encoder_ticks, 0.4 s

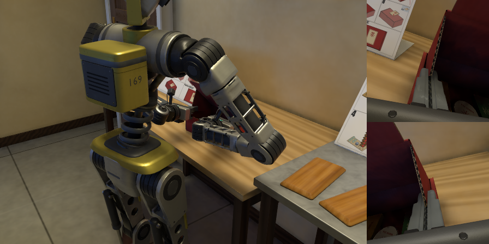R joints 20 36 -83 114 -57 -85 100, 402 -125 905, 98 -10 -16, -11 -99 -4, 2. L joints 50 32 -116 112 -42 -93 116, 416 99 902, 98 -5 -17, -4 -100 4, 2. Torso joints 485. Base. Camera -639 -742 1461, 69 59 -42, 65 -76 -1
2279,2452,1104,3340,1403,1086,3186,2,2619,2414,731,3323,1570,991,3371,2,485,0,0,2048

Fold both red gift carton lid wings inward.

2240,2470,1087,3387,1365,1060,3179,18,2619,2412,735,3325,1578,987,3365,0,485,0,0,2048
